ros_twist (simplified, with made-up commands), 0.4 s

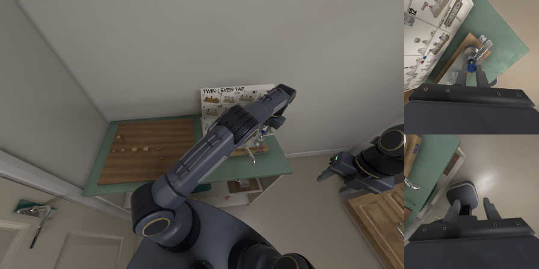R 359 -273 1130, 0 1 -100, -23 -97 0, 53. L 610 -54 1010, -1 1 -100, -41 -91 -1, 19. Base. Head 25 52. Camera 42 30 1583, 56 27 -78, 43 -90 0

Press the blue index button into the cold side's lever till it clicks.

right_twist: {linear: {x: 0.000, y: 0.001, z: 0.000}, angular: {x: 0.00, y: 0.00, z: 0.00}}
right_gripper: {position: 0.053}
left_twist: {linear: {x: 0.001, y: -0.003, z: -0.020}, angular: {x: 0.00, y: -0.01, z: -0.01}}
left_gripper: {position: 0.000}
cmd_vel: {linear: {x: 0.000, y: 0.000}, angular: {z: 0.000}}
head: {pan: 0.00, tilt: 0.00}
